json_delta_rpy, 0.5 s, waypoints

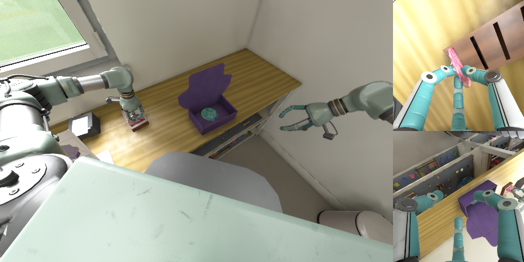R 504 -280 179, -2 58 -82, 4 82 57, 62, tips 0 -39 147, 34 20 146, -34 19 146. L 421 452 84, -14 11 -98, 62 79 0, 11, tips 0 15 147, 10 -6 148, -11 -7 147. Base. Head 15 59. Camera 91 18 663, 49 13 -86, 26 -97 0

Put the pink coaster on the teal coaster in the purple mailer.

{"right": {"position": {"x": 0.2, "y": 0.0, "z": -0.1}, "thumb": {"thumb_x": 0.0, "thumb_y": -0.1, "thumb_z": 0.0}, "index": {"index_x": 0.2, "index_y": 0.0, "index_z": -0.1}, "middle": {"middle_x": -0.1, "middle_y": 0.0, "middle_z": -0.1}}, "left": {"position": {"x": 0.1, "y": 0.1, "z": -0.6}, "grip": 0.00, "thumb": {"thumb_x": 0.0, "thumb_y": -10.4, "thumb_z": -5.0}, "index": {"index_x": -14.5, "index_y": 8.4, "index_z": -8.6}, "middle": {"middle_x": 13.1, "middle_y": 7.9, "middle_z": -8.0}}, "base": {"forward": 0.0, "left": 0.1, "turn_left": 0.0}, "head": {"pan": -0.1, "tilt": 0.0}}
